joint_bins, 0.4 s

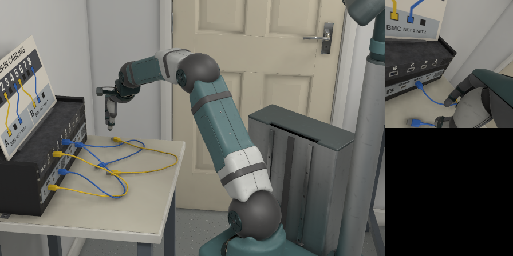R joints 104 37 77 27 19, -86 -683 163, 17 -10 -98, -48 -88 0, 11, tips 15 29 124, 15 66 126, 6 43 74. Torso joints 596. Base. Camera 920 618 949, -65 -61 -44, -69 72 1

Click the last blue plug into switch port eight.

125 158 116 114 88 30 128 128 128 128 128 128 128 128 128 128 128 128 128
